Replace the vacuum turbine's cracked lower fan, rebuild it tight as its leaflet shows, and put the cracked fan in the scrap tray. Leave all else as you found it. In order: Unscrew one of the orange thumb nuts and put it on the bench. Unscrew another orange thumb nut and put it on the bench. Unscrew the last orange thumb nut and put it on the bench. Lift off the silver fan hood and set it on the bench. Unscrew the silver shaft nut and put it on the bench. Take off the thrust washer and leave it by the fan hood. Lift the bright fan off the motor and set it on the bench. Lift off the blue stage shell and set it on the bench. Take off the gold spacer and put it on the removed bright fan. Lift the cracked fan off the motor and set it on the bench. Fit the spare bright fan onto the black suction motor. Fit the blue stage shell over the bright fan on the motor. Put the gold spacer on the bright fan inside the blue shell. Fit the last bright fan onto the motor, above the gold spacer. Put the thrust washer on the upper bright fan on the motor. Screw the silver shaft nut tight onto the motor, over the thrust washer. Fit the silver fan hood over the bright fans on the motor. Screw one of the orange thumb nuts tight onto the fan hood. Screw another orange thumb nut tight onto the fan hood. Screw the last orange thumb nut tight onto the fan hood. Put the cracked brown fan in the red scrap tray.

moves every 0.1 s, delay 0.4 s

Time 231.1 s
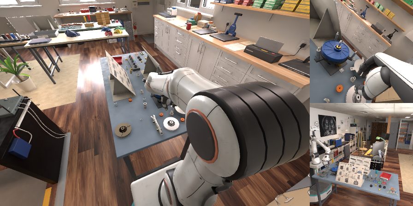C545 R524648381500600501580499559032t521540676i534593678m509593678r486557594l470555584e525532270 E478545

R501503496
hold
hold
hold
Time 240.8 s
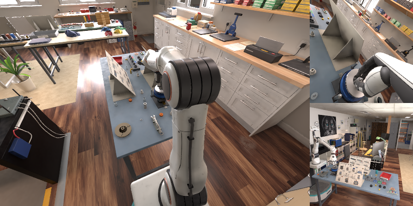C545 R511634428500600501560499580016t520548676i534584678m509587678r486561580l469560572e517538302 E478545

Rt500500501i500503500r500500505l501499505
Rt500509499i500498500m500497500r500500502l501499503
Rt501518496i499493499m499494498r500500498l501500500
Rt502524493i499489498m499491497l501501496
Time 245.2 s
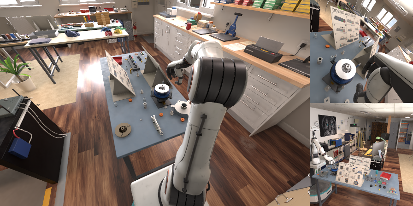C545 R533625429501600501437500578023t524535654i524597657m509561605r486558593l469556585e534541309 E478545

R518504499498470501500
R516504499498473500500
R512505499497478500500
R509508499497483500500
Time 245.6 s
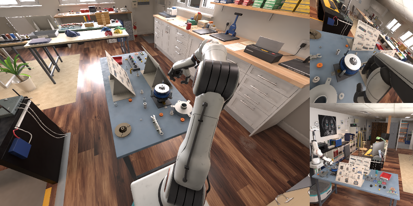C545 R541627429500600502408500538020t524537654i524597657m509561605r486558593l469556585e542552325 E478545

R506515499498489499500
R503521498498493499500
R501524498
R500525499
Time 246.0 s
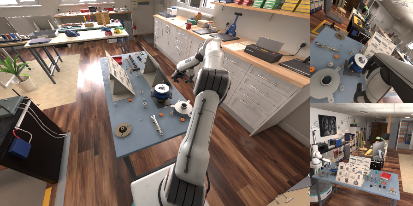C545 R547628429499600502400499501020t524538654i524597657m509561605r486558593l469556585e547566337 E478545

R499525498500500500500
R499524498
R500523499
R500524499
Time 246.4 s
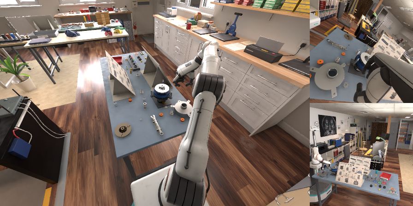C545 R549638429500600500400500492020t524538654i524597657m509561605r486558593l469556585e548570340 E478545

R500525499
R500524498
R499524498
R500523499
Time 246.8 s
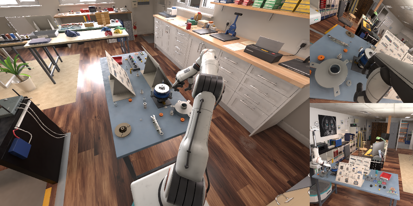C545 R549649429500600500400500492020t524538654i524597657m509561605r486558593l469556585e548572341 E478545

R500520499
R500516499
R499508499
hold
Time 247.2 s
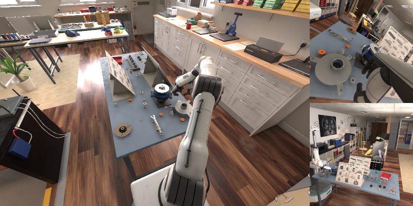C545 R549661429500600499400500492020t524538654i524597657m509561605r486558593l469556585e549574342 E478545

hold
hold
hold
hold
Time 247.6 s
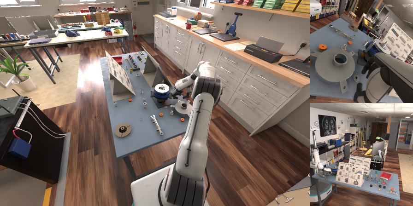C545 R549667429500600500400500492020t524538654i524597657m509561605r486558593l469556585e549575343 E478545

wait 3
R496503496
R493508494
R494512495
R498513498
R499511498
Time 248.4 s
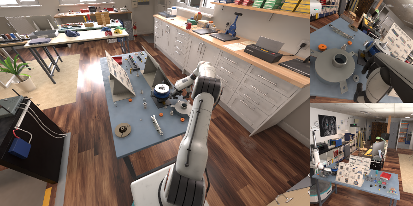C545 R549667429500600500400500492020t524538654i524597657m509561605r486558593l469556585e549575343 E478545

R500507499
R500503499
hold
Ri500500501
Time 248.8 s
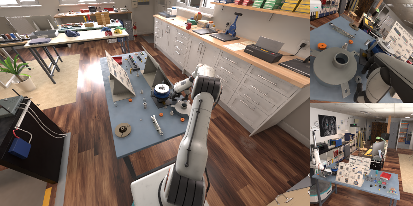C545 R547673428500600500400500492020t524538654i524597657m509561605r486558593l469556585e548575343 E478545

hold
Rt500501500i500498501
R501501498t501504500i500496501
R502500497
Rt501504500i501496501
Ri500496501
Rt500502500i500496500
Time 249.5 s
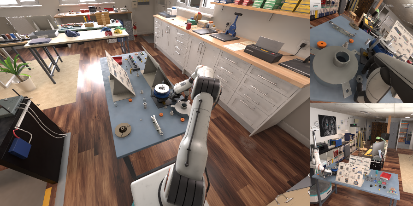C545 R546673428499600500400499492019t524538654i524595656m509561605r486558593l469556585e549575343 E478545

Rt500502500i500496500
Rt500503500i501496500
Rt500503500i501496501
Rt500499500i500496501
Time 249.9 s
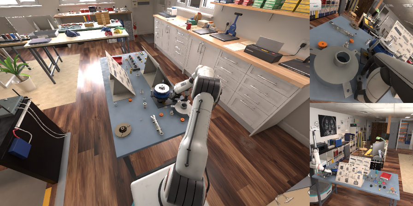C545 R547673427499600500400499492012t525543654i525590656m509561605r486558593l469556585e549575343 E478545

Rt500501499i500498499m500501499l501500499
R501500499t500502498m500501497r500500497l501500497
Rt500505499i500497499m500500496r500500496l501500496
R500498499m500500495r500500496
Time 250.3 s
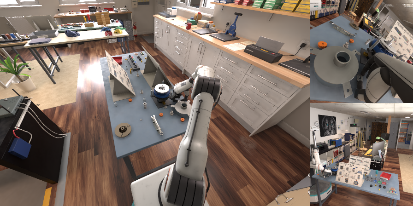C545 R547673427499600500400499492008t524544655i526587657m509561605r486558593l469556585e549575343 E478545

Rm500500496r500501496l500501497
R500498499m500500497
Rt501505498i501495498m500500496r500501496l501501497
R500498498m500500496r500501496l501501497
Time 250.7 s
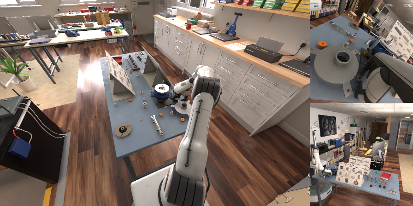C545 R547673427500600500400500492008t524545654i525586656m509562601r486557590l470556581e549575343 E478545

Rm500500496r500501496l501501497
Rm500500496r500501496l500501497
hold
R499497499m500501497r499501497l500501498
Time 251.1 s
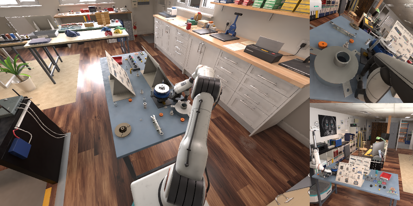C545 R547673427500600500400500492008t524545655i525586657m509562596r486558585l470557578e549575343 E478545

R499489499
R499479499500502500500
R497466499500506500500
R495457499500510500500
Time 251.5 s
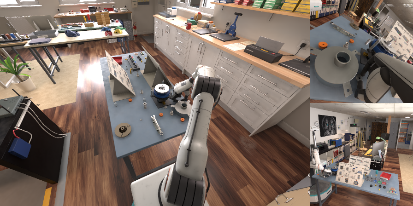C545 R547672427500600500400500492007t524545655i525586657m509562592r486559582l469558574e549575343 E478545

R493451498500512500500r500501499l500500499
R493451498500513500500t501506498i501494497m500501499
R493458498500513500500t501507498
R493468498500513500500i501493497r500501499
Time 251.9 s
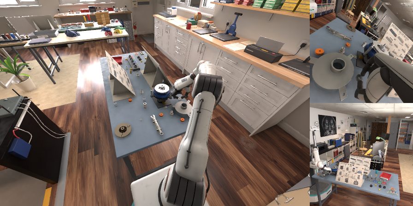C545 R546659427500600500400500500008t524545655i525586657m509563591r486560581l469559574e547568338 E478545

R492479499500517501500t501508497i502492496m500500499
R490484498500521501500t501509496i502491496
R487487497501527500500
R484487497501533499500t501510496i501491496
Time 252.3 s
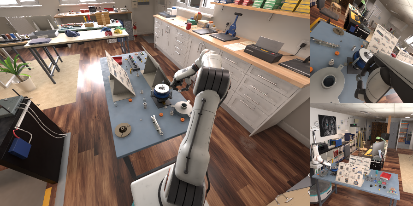C545 R543641427500600500402500520008t525546655i525586656m509564590r486560580l469559573e544557330 E478545

R483486497501535500500
R483487497502534500500
R485489497502532499500
R486490497502528499500
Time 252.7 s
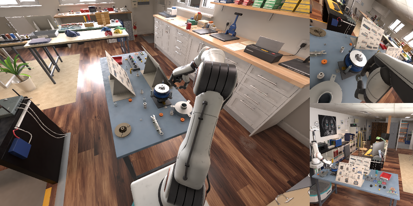C545 R538636427500600498419501558008t524546655i525586657m509564589r486561580l469559573e538546317 E478545

R487491498502526499500
R489493498501523499500
R490495498501520499500
R490496499501519499500
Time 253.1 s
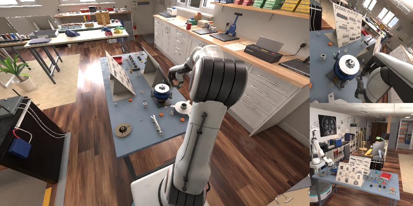C545 R531631426499600499455500589008t524546655i525586657m509564589r486561580l469559573e531538302 E478545

R490496499501519499500
R490497499500519499500
R490497498500519499500
R490497498500520499500
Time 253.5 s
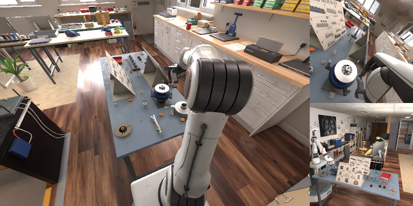C545 R527629425499600500487500599008t524546655i525586657m509564589r486561580l469559573e526536295 E478545

R490497499500521499500
R489497499500523498500
R489497499500523498500
R490497499500521499500
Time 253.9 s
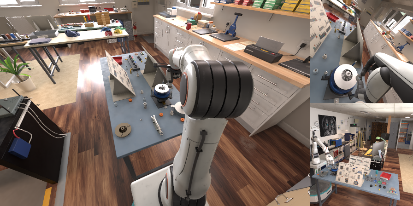C545 R522628425498600500517500598008t524546655i525586657m509564589r486561580l469559573e524535292 E478545

R491498499499518499500
R494504499499513499500
R497510499499507499500
R500509499
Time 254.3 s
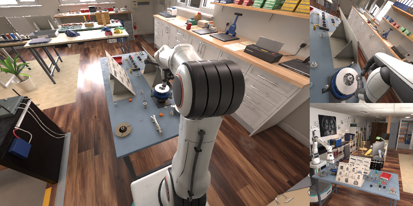C545 R518627425499600501550500587008t524546655i525586657m509564589r486561580l469559573e521535294 E478545

hold
hold
hold
R500500499
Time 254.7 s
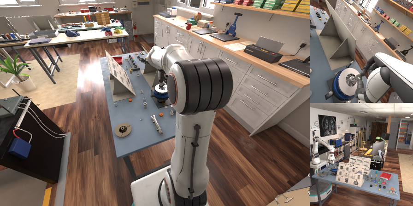C545 R516630424500600500560500580008t524546655i525586657m509564589r486561580l469559573e519536298 E478545

hold
R499499500
R495499502
R493499504501501500500
R493500504
R495501503
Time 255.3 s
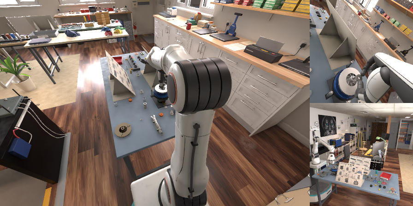C545 R516630425500600500560500580008t524546655i525586657m509564589r486561580l469559573e519537298 E478545

R499501501
R501502499
R501504499
R500505499
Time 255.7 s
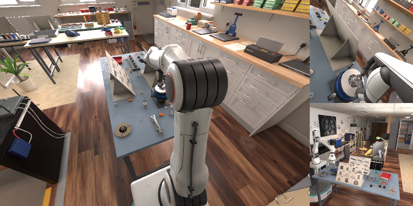C545 R513630426500600500561500579008t524546655i525586657m509564589r486561580l469559573e518537300 E478545

R500506499
R501506498
hold
hold
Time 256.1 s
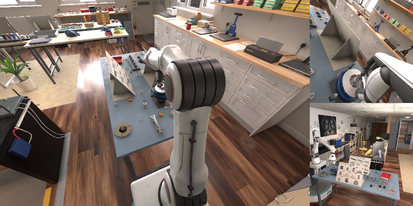C545 R513632427500600501561500579008t524546655i525586657m509564589r486561580l469559573e518537300 E478545

R500504499
R500502500
R499502500
R499502499
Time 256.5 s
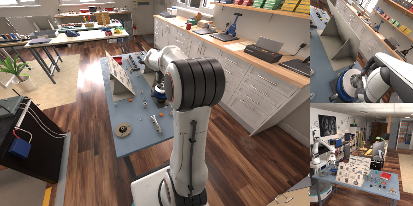C545 R513632427500600501561499580008t524546655i525586656m509564589r486561580l469559573e518537301 E478545

R499502498
R499502497
R500502496
R501502496
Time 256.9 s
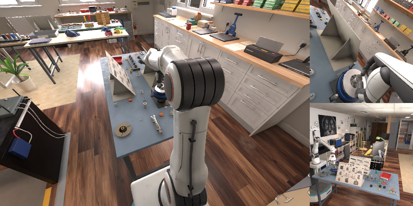C545 R513632427500600501561499579008t524546655i525586656m509564589r486561580l469559573e518537301 E478545

R502502497
R503502498
R503502499
R503502500
